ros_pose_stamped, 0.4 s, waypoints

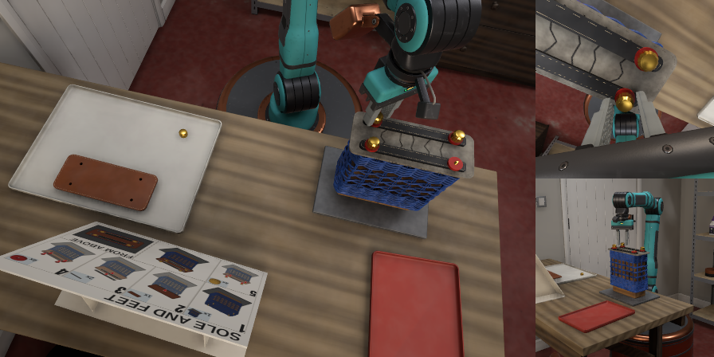R 428 115 272, 0 0 -100, 49 -87 0, 31. Base. Camera 823 -96 826, -41 2 -91, -6 100 5
pose: {position: {x: 0.4282, y: 0.1153, z: 0.2722}, orientation: {x: 0.967, y: 0.254, z: -0.002, w: 0.001}}
gripper: {position: 0.0306}
base: {forward: 0.0000, left: 0.0000, turn_left: 0.000}

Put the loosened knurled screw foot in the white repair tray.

pose: {position: {x: 0.4284, y: 0.1154, z: 0.2722}, orientation: {x: 0.871, y: 0.491, z: -0.003, w: 0.002}}
gripper: {position: 0.0000}
base: {forward: 0.0001, left: 0.0003, turn_left: 0.000}
